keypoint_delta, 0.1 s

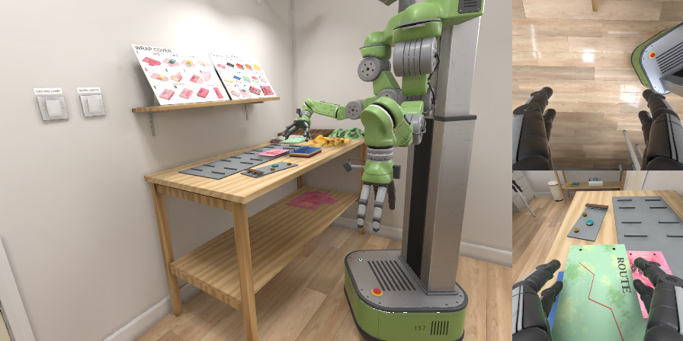R 198 221 1500, -46 60 -65, -81 0 58, 108, tips 18 -62 147, 18 62 147, -18 62 147, -18 -62 147. L 297 318 676, 0 100 0, 63 0 78, 126, tips 18 74 147, 18 -74 147, -18 -74 147, -18 74 147. Base. Camera 324, -2 25 97, 100 7 0

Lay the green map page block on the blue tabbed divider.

R500500499496499503503499498t500500500i500500500m500468501r500532501 L500500499 B496498500
